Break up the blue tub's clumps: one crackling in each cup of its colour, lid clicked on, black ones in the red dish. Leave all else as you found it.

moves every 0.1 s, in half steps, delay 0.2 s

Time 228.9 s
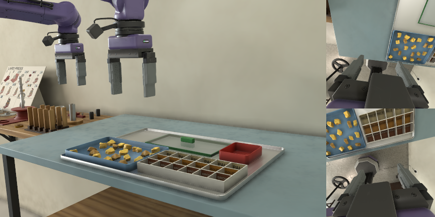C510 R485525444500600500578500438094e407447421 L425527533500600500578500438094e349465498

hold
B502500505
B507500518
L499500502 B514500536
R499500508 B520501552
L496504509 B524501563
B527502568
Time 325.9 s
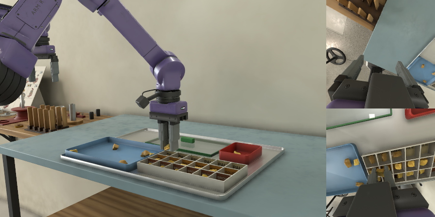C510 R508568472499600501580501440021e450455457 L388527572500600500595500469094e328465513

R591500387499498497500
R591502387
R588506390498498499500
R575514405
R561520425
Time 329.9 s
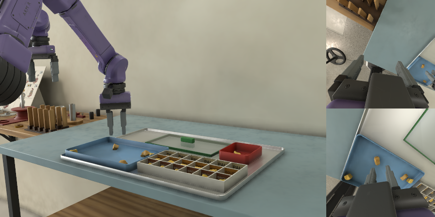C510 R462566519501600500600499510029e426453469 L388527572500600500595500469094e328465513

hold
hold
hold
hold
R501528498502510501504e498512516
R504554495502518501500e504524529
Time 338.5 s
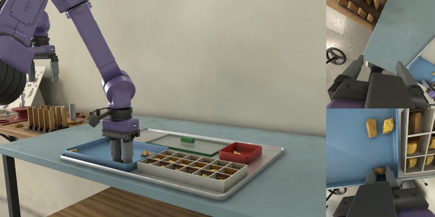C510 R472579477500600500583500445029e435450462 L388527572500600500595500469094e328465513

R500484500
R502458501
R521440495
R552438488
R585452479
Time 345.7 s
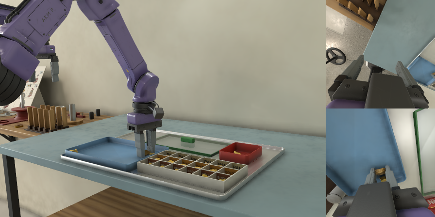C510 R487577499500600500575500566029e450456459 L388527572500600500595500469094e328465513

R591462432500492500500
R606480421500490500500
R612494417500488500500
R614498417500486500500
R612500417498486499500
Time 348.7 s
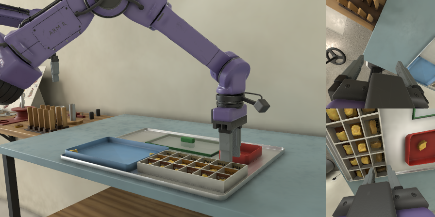C510 R540567460501600500557500582036e472467435 L388527572500600500595500469094e328465513

R390498580499492502500
R390500580500492500500
R391500578500492500500
R388500579502492501497
R388500579
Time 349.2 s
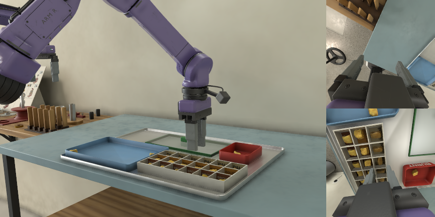C510 R518566476501600500553500585034e461457442 L388527572500600500595500469094e328465513

R391500578501494503500
R402500571499494502500
R415500559
R444500540500496500500
R469500520
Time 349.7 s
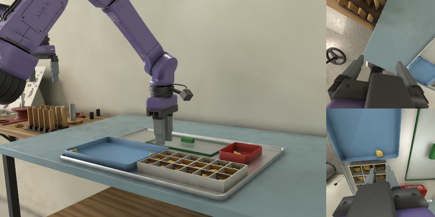C510 R499566490500600500549500587031e454453448 L388527572500600500595500469094e328465513

hold
hold
R500500500
hold
R500514500500506500503
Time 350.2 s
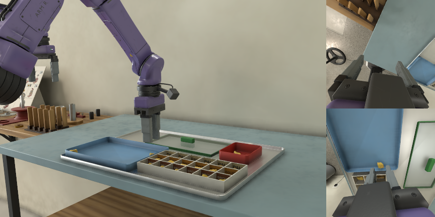C510 R492566495501600500548500588031e450452451 L388527572500600500595500469094e328465513

R502540501500514500500e511518528
R503562499499518502500e518528537
R503568499499514502500
R502556501500508500497
R500538500503502499496
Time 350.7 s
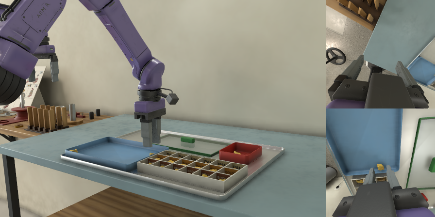C510 R492572495500600499554500584034e453456456 L388527572500600500595500469094e328465513

R498520499503500499497
hold
R500504500500500500497
hold
R500500500500500500497
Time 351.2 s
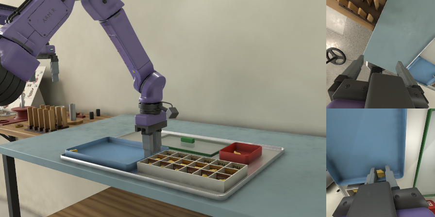C510 R492579495500600500555500583025e455458458 L388527572500600500595500469094e328465513

hold
R501498498500500500497
hold
R500500500500500500497
hold
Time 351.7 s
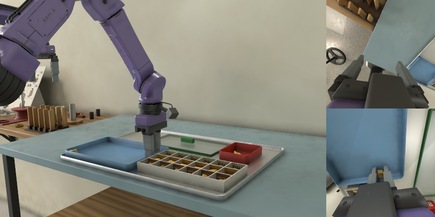C510 R492579495500600500555500583019e455458457 L388527572500600500595500469094e328465513

R500486500
R500460500
R520436497
R557428492501500496500
R598438486502500494500
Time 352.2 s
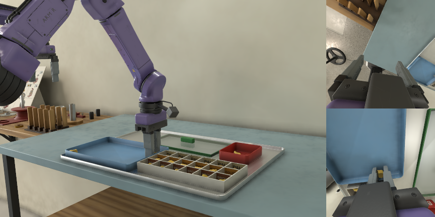C510 R492576495500600500555500583018e453456455 L388527572500600500595500469094e328465513

R629462482504500491500
R645484479504500491500
R652496479504500489500
R652500478503500486500e560554495
R652500479503500486500e559560497
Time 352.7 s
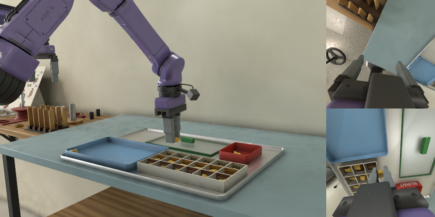C510 R513566492504600502555496583018e461460450 L388527572500600500595500469094e328465513

R652500479505500487500e562568496
R652502479505500487500
R641508480505500487500
R621514482504500489500
R586514488
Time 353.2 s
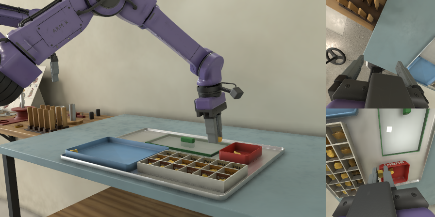C510 R544566488512599505554489583018e474474448 L388527572500600500595500469094e328465513

R550510494502502494500
hold
hold
hold
hold
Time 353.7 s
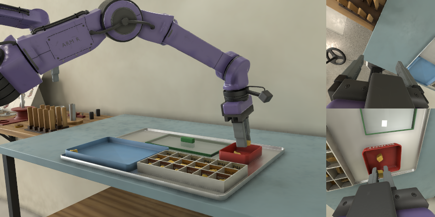C510 R558568486516598506554486583018e478483448 L388527572500600500595500469094e328465513

R500520500
R500538500
R500552500
R501548498500500500508
R500534500
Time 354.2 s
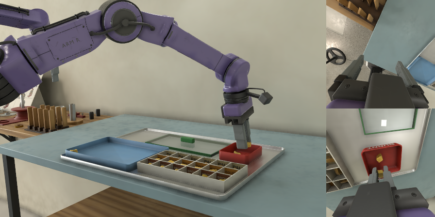C510 R558572486517598506554485583018e479485449 L388527572500600500595500469094e328465513

hold
hold
R498496499
R498468499
R491438501
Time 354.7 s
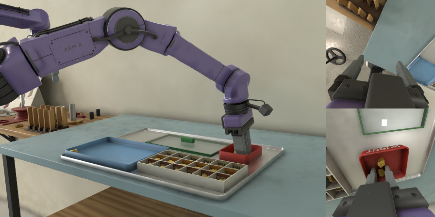C510 R558577485517598506554485583026e480487450 L388527572500600500595500469094e328465513

R455430511
R412440517499500502500
R378464521499500504500
R360480523498502506503
R354494523497502507500
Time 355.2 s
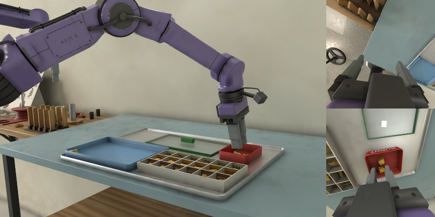C510 R550567487516598507554485583026e473473448 L388527572500600500595500469094e328465513

R352500522497502507503e426428520
R351502524497502507500
R351500526497502507500
R351500526497502507500
R351500526497500507504
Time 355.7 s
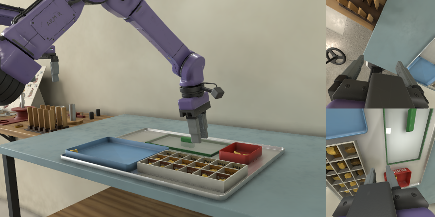C510 R521566493513599505556488582031e459458452 L388527572500600500595500469094e328465513

R349502525497500507500
R349502525497500507500
R351502526497502507500
R351502526497502507505
R351502526497502507500e423480517
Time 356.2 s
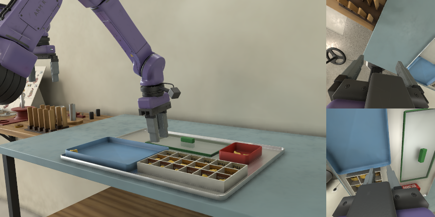C510 R491566498509600504557492582035e443450455 L388527572500600500595500469094e328465513

R350502528497502507500e421482515
R350502528497502507500e424486513
R348500527496500509500e427488510
R349500525496500509500
R353502525497500507503
